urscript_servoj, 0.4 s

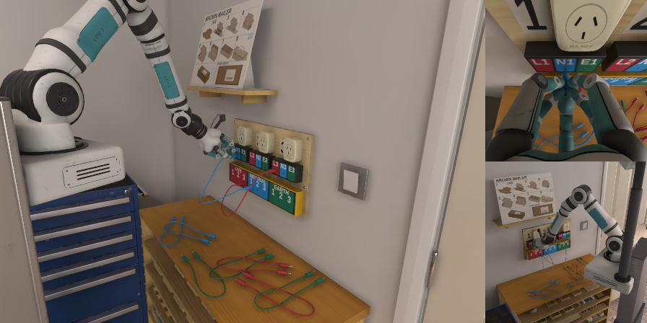R joints -8 37 115 57 -28 113, 700 -10 302, 69 -30 -66, -72 -32 -61, 16, tips 0 -18 147, 17 -6 147, 6 6 144, 12 -17 94, -9 -3 144. Torso joints 942. Camera -250 -697 593, 81 53 -26, 55 -84 2
servoj([-0.1391, 0.6489, 2.0038, 0.9885, -0.4951, 1.9710])
rq_move(230)
set_thumb([0.000, -0.018, 0.147])
set_index([0.017, -0.006, 0.147])
set_middle([0.006, 0.006, 0.144])
set_ring([0.012, -0.017, 0.094])
set_little([-0.009, -0.003, 0.144])
set_torso([0.942])

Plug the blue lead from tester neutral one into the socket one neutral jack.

servoj([-0.1336, 0.6525, 1.9888, 0.9981, -0.4873, 1.9549])
rq_move(254)
set_index([0.018, -0.006, 0.147])
set_middle([0.000, 0.001, 0.139])
set_little([-0.001, 0.002, 0.139])
